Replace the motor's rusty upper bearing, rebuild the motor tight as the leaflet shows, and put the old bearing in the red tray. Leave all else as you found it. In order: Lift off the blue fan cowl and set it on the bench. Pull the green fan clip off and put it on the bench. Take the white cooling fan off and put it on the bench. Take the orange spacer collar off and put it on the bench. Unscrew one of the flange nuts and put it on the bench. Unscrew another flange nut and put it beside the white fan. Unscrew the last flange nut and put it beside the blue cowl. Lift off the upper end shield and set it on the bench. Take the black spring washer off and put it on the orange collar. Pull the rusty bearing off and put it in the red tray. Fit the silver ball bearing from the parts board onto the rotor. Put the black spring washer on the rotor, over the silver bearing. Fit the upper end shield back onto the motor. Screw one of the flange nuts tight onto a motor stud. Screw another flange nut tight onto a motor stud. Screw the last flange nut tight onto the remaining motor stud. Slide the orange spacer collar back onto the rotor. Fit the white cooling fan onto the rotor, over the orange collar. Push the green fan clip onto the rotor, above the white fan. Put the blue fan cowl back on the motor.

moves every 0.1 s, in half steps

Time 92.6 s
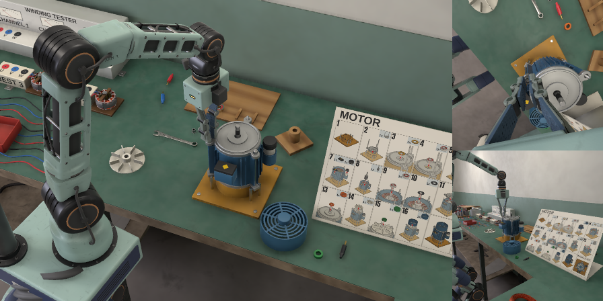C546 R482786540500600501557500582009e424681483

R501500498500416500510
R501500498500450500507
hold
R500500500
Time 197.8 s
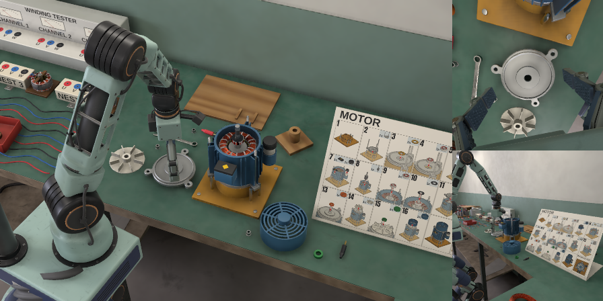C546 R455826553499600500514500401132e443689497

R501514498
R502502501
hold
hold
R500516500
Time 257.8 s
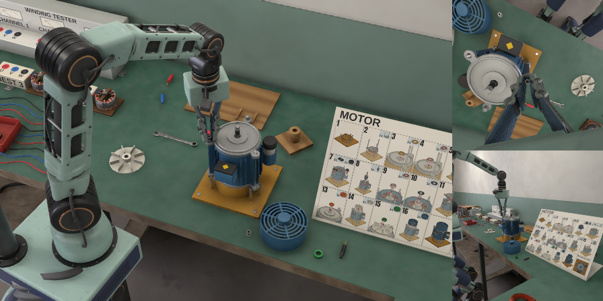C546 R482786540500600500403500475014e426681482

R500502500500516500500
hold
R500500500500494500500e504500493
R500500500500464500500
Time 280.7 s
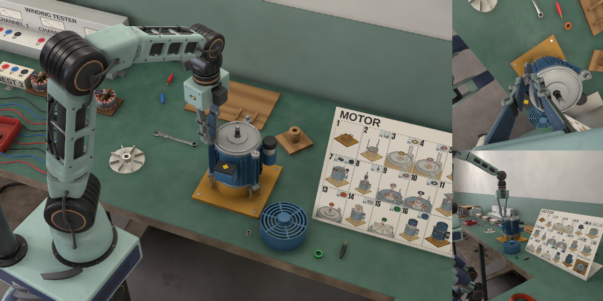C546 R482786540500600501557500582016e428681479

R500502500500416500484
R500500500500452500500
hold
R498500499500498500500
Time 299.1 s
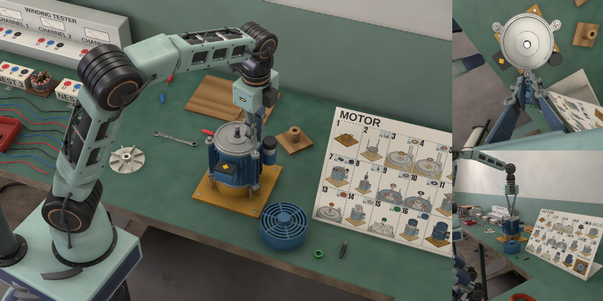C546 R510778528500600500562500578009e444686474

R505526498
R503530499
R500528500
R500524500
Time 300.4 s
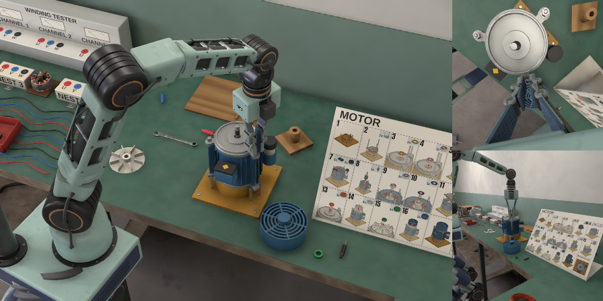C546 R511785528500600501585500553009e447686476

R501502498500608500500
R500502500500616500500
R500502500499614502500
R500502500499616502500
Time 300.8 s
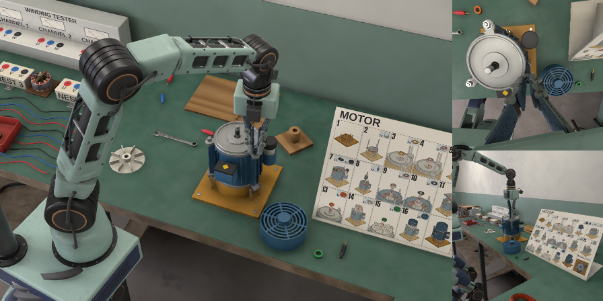C546 R511785528500600501596500471009e444686479

R500502500498614499500e496500507
R500502500500614500500
R501502498500616500500
R500502500500614500500
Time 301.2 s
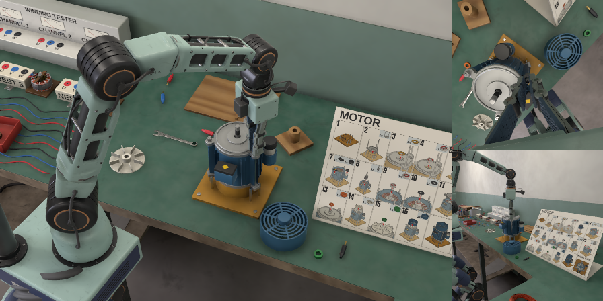C546 R511785528500600501540500408009e443685481

R500502500500614500500
R500502500499614502500
R500502500499614502500
R500502500500614500500
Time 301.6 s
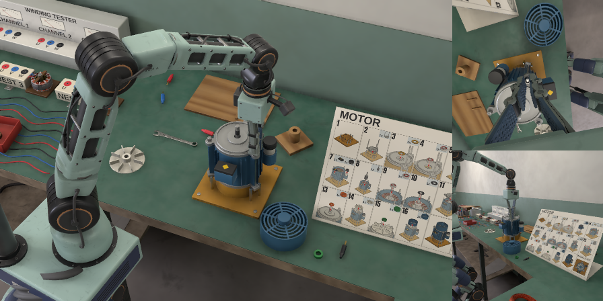C546 R511786528500600501456501410009e442685483

R500502500500616500500
R500502500500614500500
R500502500500610500500
R500502500500600500500e499500502
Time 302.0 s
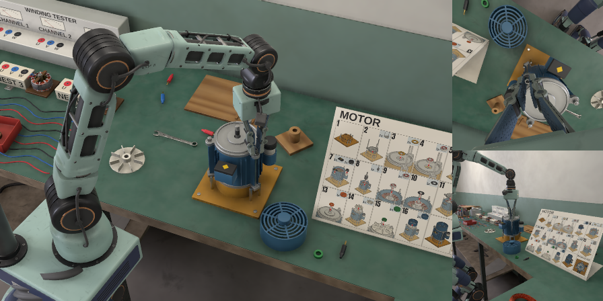C546 R511786528500600501403500474009e440685486

R500502500500580500510
R500502500500546500507
hold
R500500500500502500500
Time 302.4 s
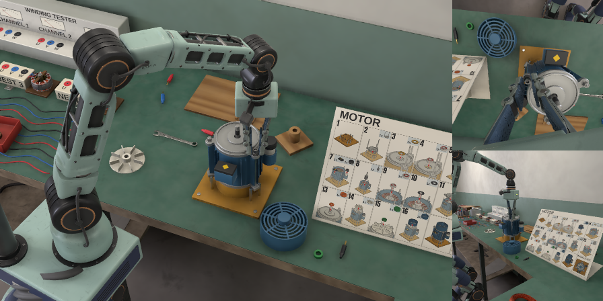C546 R511786528500600501400500503016e440685486

R500500500500494500500
R500500500500464500500
R502500501500432500500
R500498500500406500500
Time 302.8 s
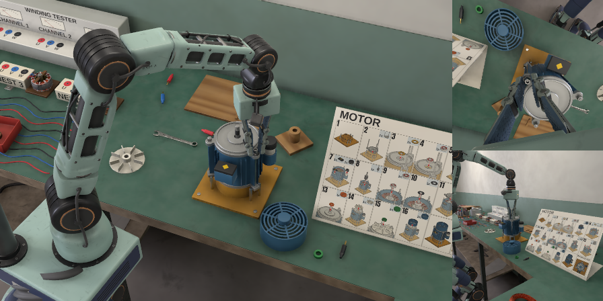C546 R511786528500600501406500467016e441685485

R500498500500390500500
R500500500500384500500
R500500500500384500500
R500500500500384500500
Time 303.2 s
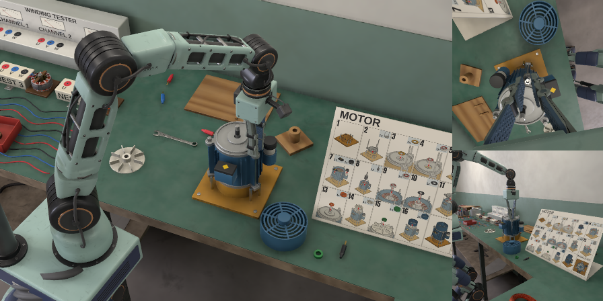C546 R511786528500600501465501406016e441685484

R500500500500382500500e510502485
R500500500500384500500
R501500498500384500500
R500500500500384500500
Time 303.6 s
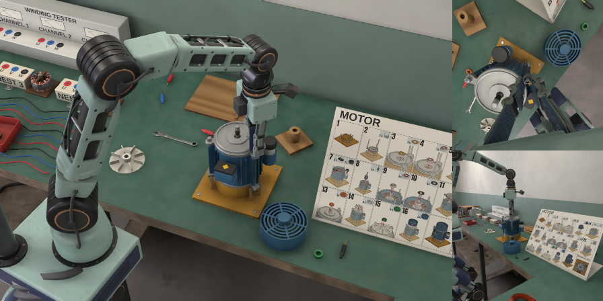C546 R511786528500600501551500414016e443685481

R500500500500382500500
R500500500500384500500
R500500500500384500500
R500500500500382500500e513504484
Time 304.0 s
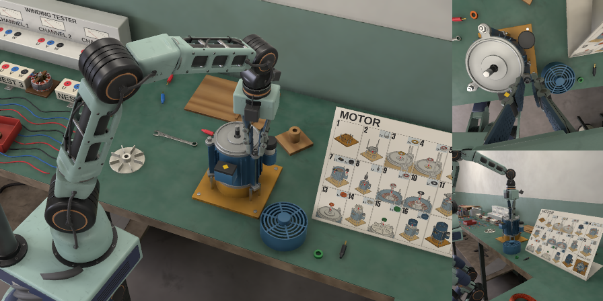C546 R511786528500600501599500485016e444686479

R500498500500382500500
R501498498500384500500
R499500502500386500500
R500500500500398500500
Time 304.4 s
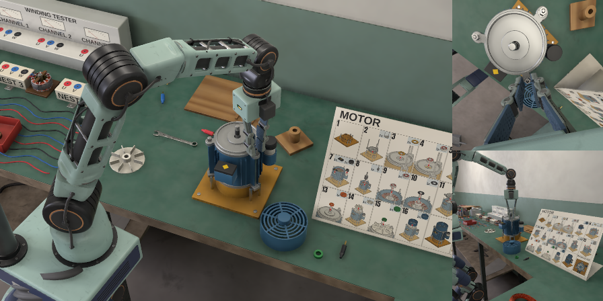C546 R511785528500600500576500565016e446686476

R500500500500416500484
R500500500500450500500
R500500500500484500500
R500500500500498500500
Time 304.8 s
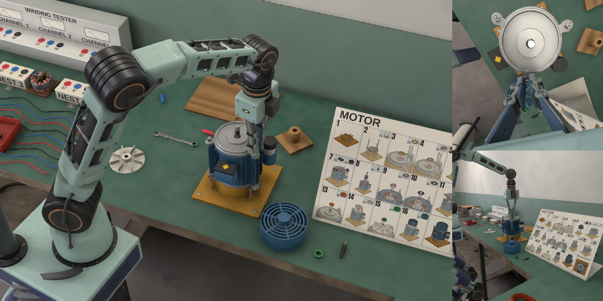C546 R511785528500600500552500585009e447687475

hold
hold
R500500500500506500500e503500495
R500500500500536500500e501500498
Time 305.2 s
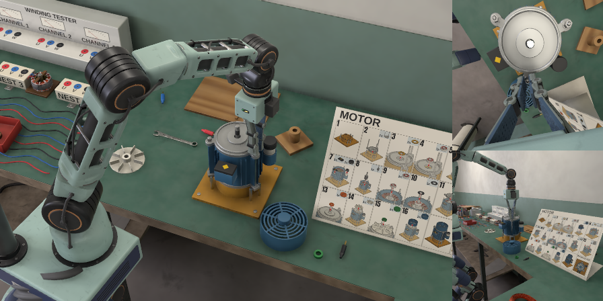C546 R511785528500600500557500583009e448687474

R500500500500568500500
R500500500500594500500
R500500500500608500500
R500500500500616500500
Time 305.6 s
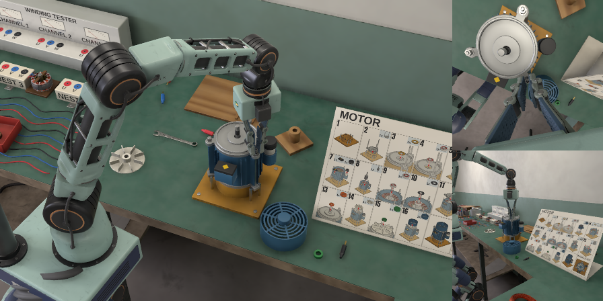C546 R511785528500600501597500523009e446686477

R500500500500618500500
R500500500500616500500
R500500500500616500500
R500500500500616500500
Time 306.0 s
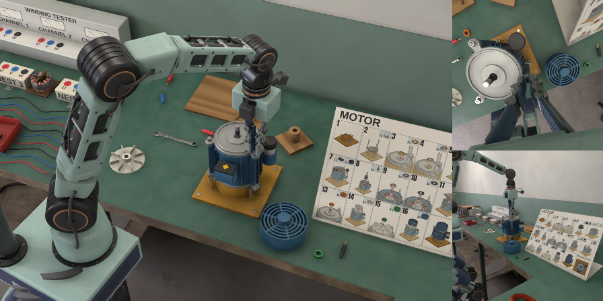C546 R511785528500600501579500438009e443685480

R500500500499616502500
R500500500499616502500e500500504
R500500500500616500500
R500500500500618500500
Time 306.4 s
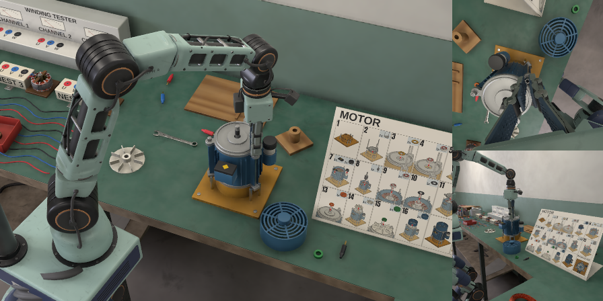C546 R511785528500600501502501400009e442685482

R500500500500618500500
R500500500500616500500
R500500500500616500500
R501500498500616500500
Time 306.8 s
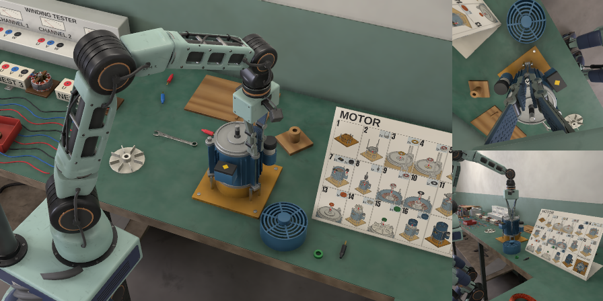C546 R511785528500600501423501436009e441685484

R501500498500614500500
R501500498500602500500
R501500498500584500510
R501500498500550500507
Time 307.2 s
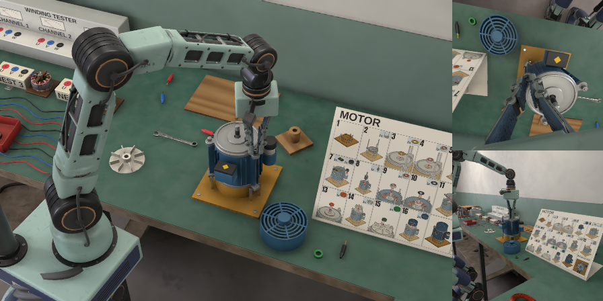C546 R511785528500600501400500500014e440685486

hold
hold
R499500502
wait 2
R500500500500466500500
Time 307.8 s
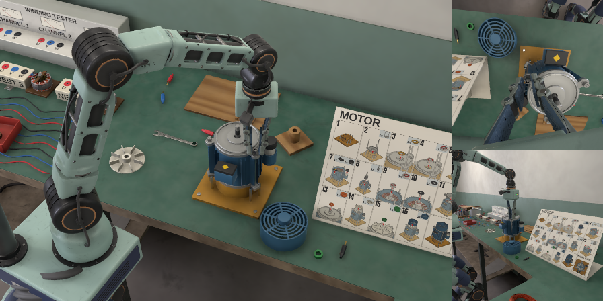C546 R511786528500600501400500503016e440685486

R500500500500428500500e508502489
R500500500500404500500
R500500500500390500500
R499500502500384500500
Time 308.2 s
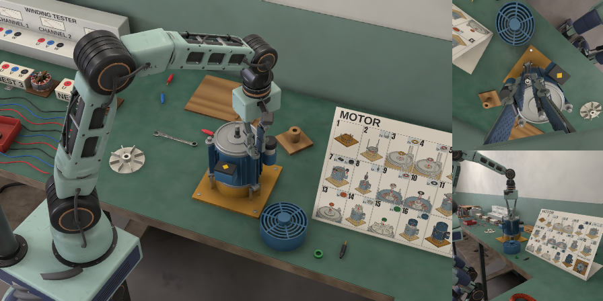C546 R511786528500600501421501439016e441685484

R500500500500384500500
R501500498500382500500
R501500498500382500500
R500500500500382500500
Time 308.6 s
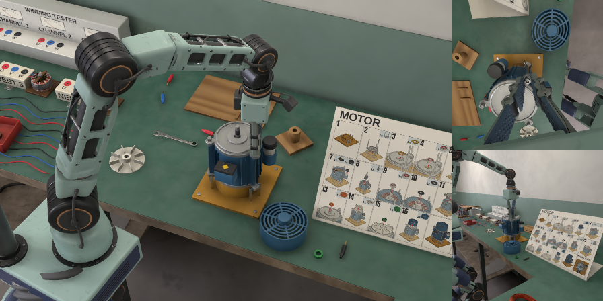C546 R511785528500600501498501400016e442685483

R499500502500384500500e512502486
R500502500500382500500
R501502498500382500500
R500500500500384500500
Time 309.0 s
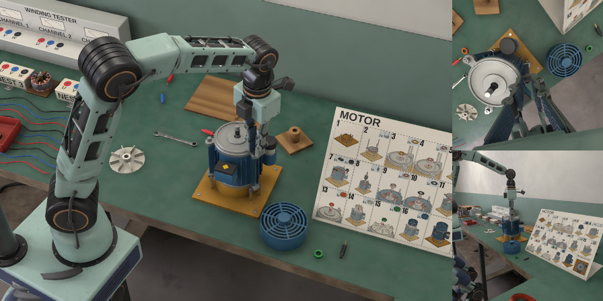C546 R511786528500600501576501435016e444686480

R500498500500384500500
R500500500500382500500
R500500500500384500500
R500500500500382500500e512504482
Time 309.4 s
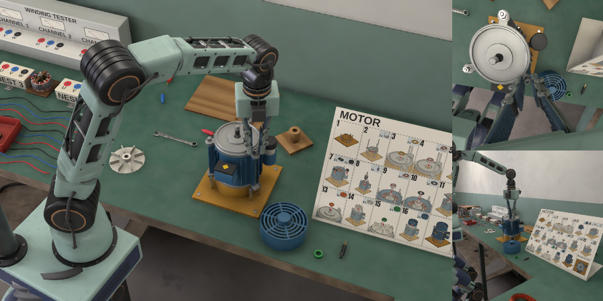C546 R511785528500600500598500518016e445686478

R500500500500386500500
R501500498500398500500
R500500500500418500484
R500500500500452500500
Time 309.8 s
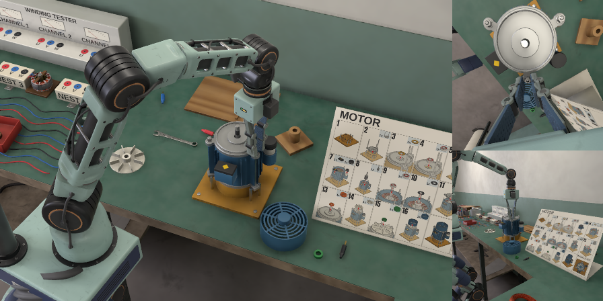C546 R511785528500600500558500581013e448687475

R499500502500484500500
hold
hold
hold
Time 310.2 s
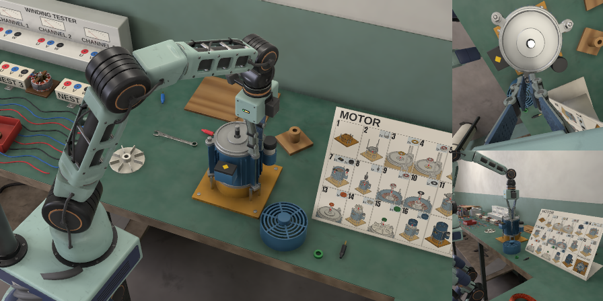C546 R511785528500600500552500585009e448687474

R500500500500506500500
R500500500500534500500
R500500500500568500500
R500500500500594500500
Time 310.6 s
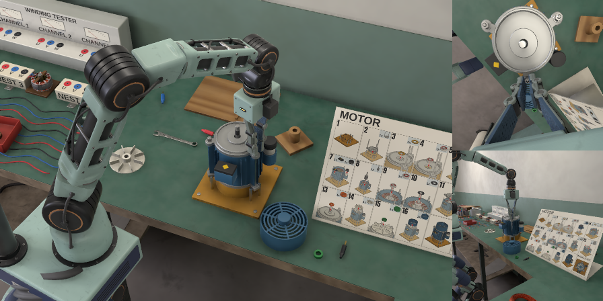C546 R511785528500600500573500569009e447687476

R500500500500610500500
R500500500500618500500
R500500500500618500500e494498508
R500500500500616500500
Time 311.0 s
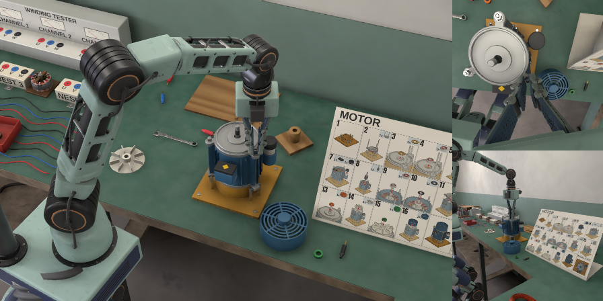C546 R511785528500600500599500490009e445686478

R500500500500616500500
R500500500500618500500
R502500501500620500500
R502500501500616500500
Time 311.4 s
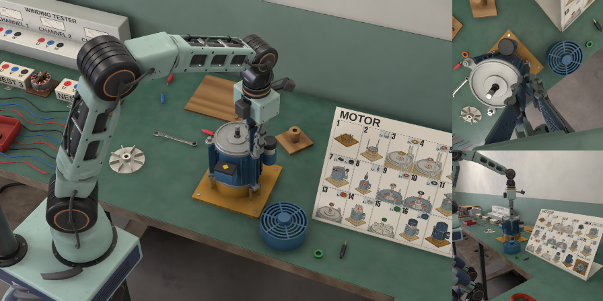C546 R511786528500600501555501416009e443685481

R502500501500618500500
R502500501500618500500
R502500501500616500500
R502500501500616500500e500500504
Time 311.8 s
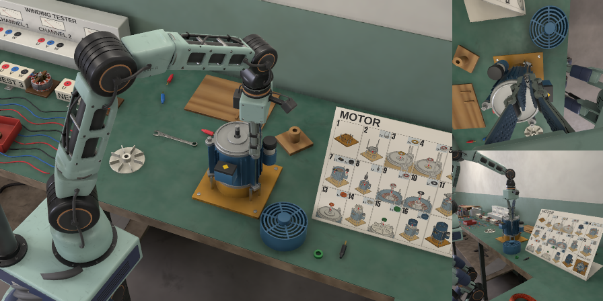C546 R511786528500600501469501405009e441685484

R501500498500616500500
R501500498500616500500
R501500498500614500500
R501500498500602500500
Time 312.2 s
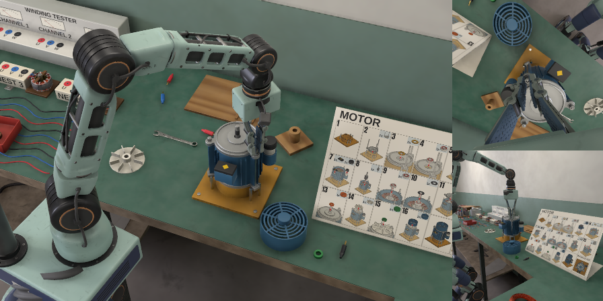C546 R511786528500600501407501463009e440685485

R501500498499584502510
R501500498500548500507
R500500500500516500500
hold
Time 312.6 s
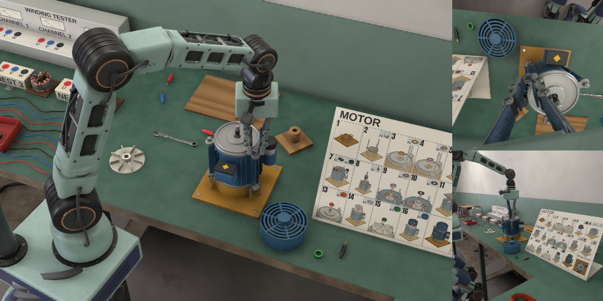C546 R511786528500600501400500503016e440685486

R499500502500494500500
R500502500500464500500
R500500500500430500500
R500500500500404500500
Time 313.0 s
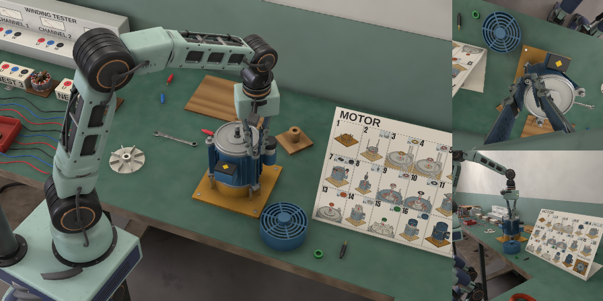C546 R511786528500600501403500476016e440685486

R500500500500390500500
R500500500500386500500e508502486
R500500500500384500500
R501500498500382500500
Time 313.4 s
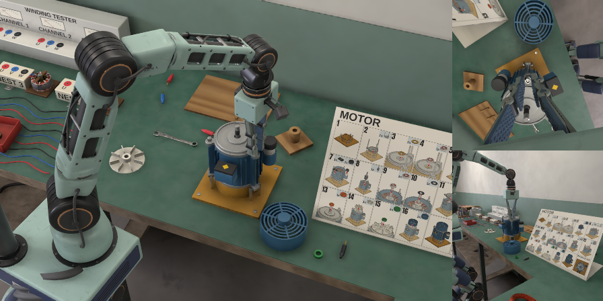C546 R511786528500600500454501411016e441685483

R500500500500382500500
R500500500500384500500
R500502500500384500500
R500502500500384500500
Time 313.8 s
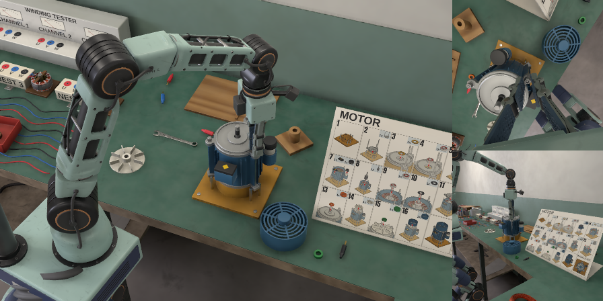C546 R511786528500600501541500409016e442685482

R500500500499384502500e512502486
R500498500500382500500
R500500500500382500500
R497500501500382500500
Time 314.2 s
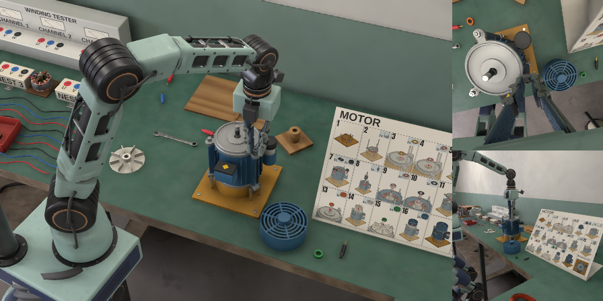C546 R511786528500600500597500474016e444686479

R500500500500384500500
R501500498500386500500e512506482
R500500500500386500500
R500500500500398500500
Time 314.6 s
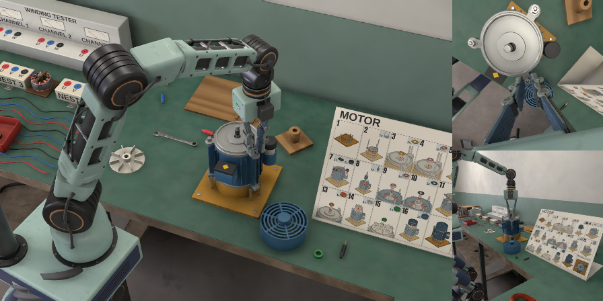C546 R511786528500600500582500558016e447687476

R500500500500416500484
R500500500500450500500
R500500500500482500500
hold
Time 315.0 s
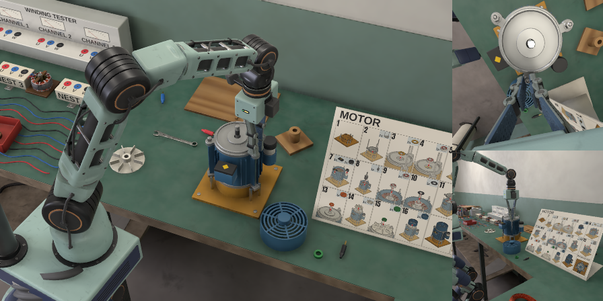C546 R511786528500600500552500585010e447687474

hold
hold
hold
hold
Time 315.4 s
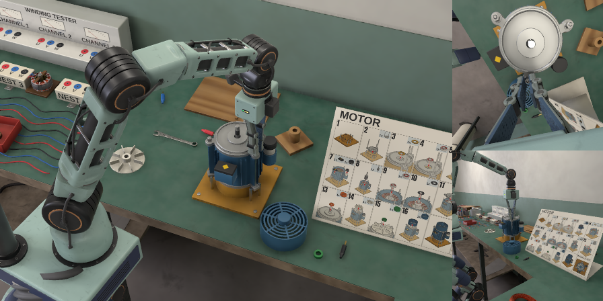C546 R511786528500600500552500585009e447687474

R500500500500536500500
R500500500500572500500
R500500500500596500500
R500500500500610500500
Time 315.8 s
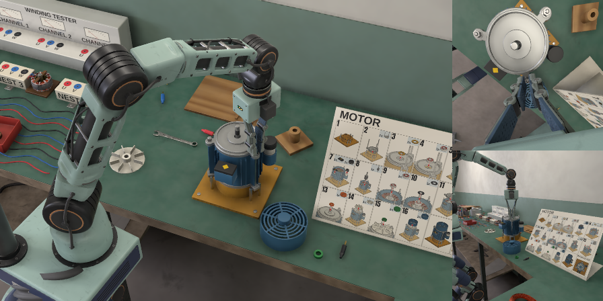C546 R511786528500600500584500553009e446687476

R500500500500618500500
R500500500500618500500
R500500500500616500500
R500500500500616500500e496498507
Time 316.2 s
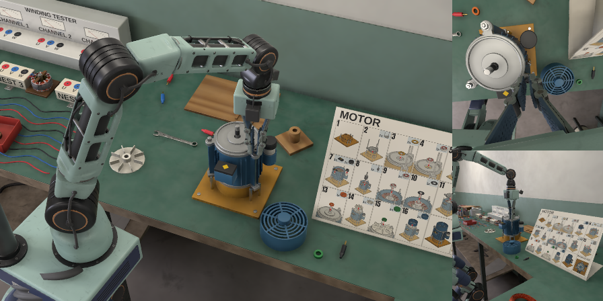C546 R511786528500600500595500468009e444686480

R500500500500616500500
R500500500500618500500
R500500500500618500500
R500500500500616500500
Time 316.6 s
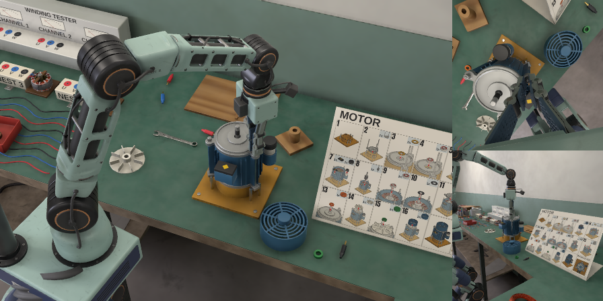C546 R511786528500600501535501406009e443685482

R500500500500618500500
R500500500500616500500
R500500500498616499500
R500500500498616499500e498500504
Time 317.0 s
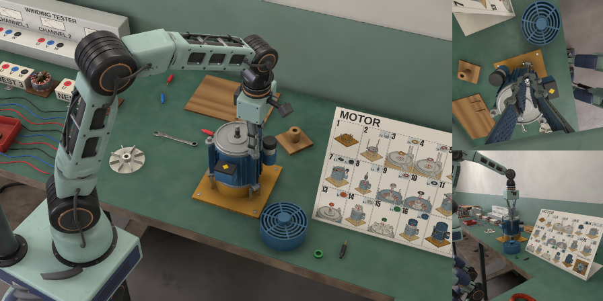C546 R511786528500600501450501413009e441685484

R501500498500620500500
R501500498500618500500
R501500498500602500500
R500500500500584500510
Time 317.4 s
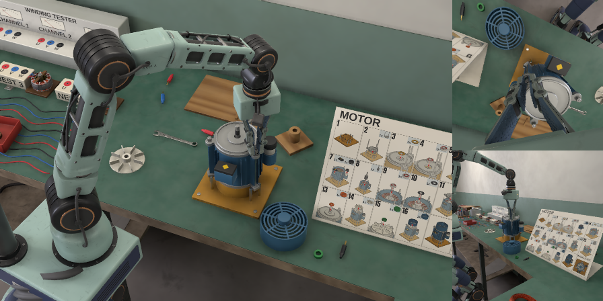C546 R511786528500600501402500481009e440685485

R500500500498550499507
hold
hold
R500500500500494500500
